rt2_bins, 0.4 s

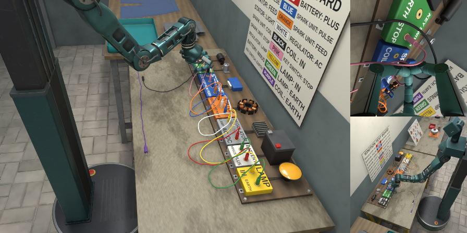R 579 232 85, 74 0 -68, 68 2 74, 1, tips 0 -5 133, 9 5 137, -9 5 137. Base. Camera 233 -894 755, 13 75 -65, 99 -14 3

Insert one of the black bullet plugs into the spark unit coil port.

0 130 126 128 128 121 127 255 128 128 128 128 128 128 128 128 128 128 128 128
